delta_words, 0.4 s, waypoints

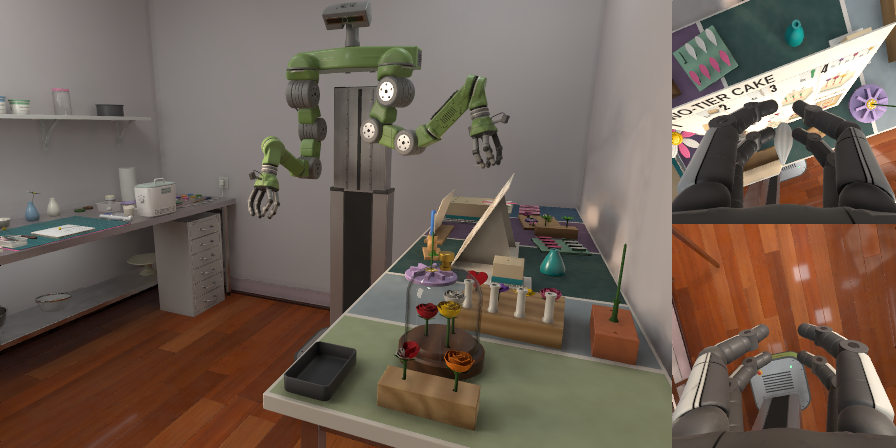R -272 322 1599, -15 93 -34, -82 8 56, 31, tips 18 -24 146, 18 23 147, -18 23 147, -18 -23 147. L 511 120 1472, 21 95 -22, -71 0 -71, 15, tips 18 16 146, 18 -15 146, -18 -18 146, -18 18 146. Base. Camera 437, 0 22 98, 100 -1 0

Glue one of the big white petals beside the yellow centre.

R right 0 open 1t500500500i500501500m500501500r500499500 L right 0 close 1i500500500m500503499r500498499 B511494500
